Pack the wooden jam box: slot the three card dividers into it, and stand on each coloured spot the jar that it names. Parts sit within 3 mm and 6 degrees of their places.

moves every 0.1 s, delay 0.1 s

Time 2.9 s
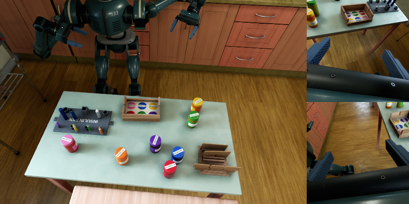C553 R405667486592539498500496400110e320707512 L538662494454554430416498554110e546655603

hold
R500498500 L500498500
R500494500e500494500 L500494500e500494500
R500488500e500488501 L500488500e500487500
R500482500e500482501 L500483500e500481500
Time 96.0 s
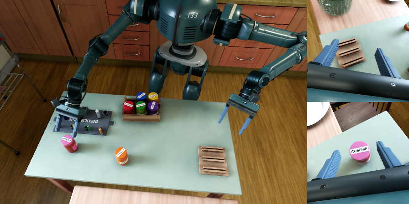C553 R404697355475567430406500534076e428665468 L576672350456565438418500557076e660628429

R497513492
R497518492
R499520494
R499518498
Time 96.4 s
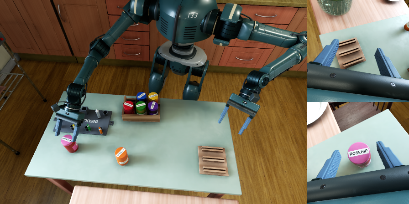C553 R403704352475567430406500534076e430665465 L576673350456565438418500557076e660628429

R500513500
R500509501500500500460
R500505500500500500460
R500503500500500500460
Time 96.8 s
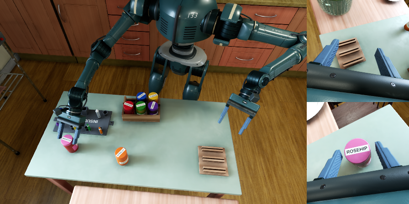C553 R403708352475567430406500533061e432666464 L576673350456565438418500557076e660628429

R500501500500500500460
R500500500500500500460
R500500500500500500490
R500500500500500500490
R500500500500500500490
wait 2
R500494500
R500486500500499500500
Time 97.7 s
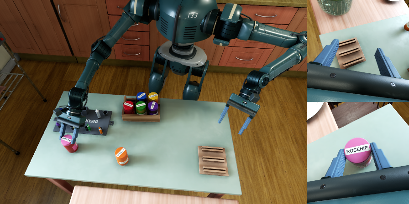C553 R403708352475567430406500533051e431666464 L576673350456565438418500557076e660628429

R502471501499495500500
R506459505499490500500
R513452511500486500500
R519452518500485500500
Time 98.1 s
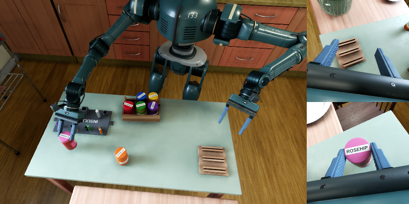C553 R405696354482567428403500525051e426662469 L576673350456565438418500557076e660628429

R526457526500484500500
R531466533500484500500
R535475538500484500500
R537482541500484500500
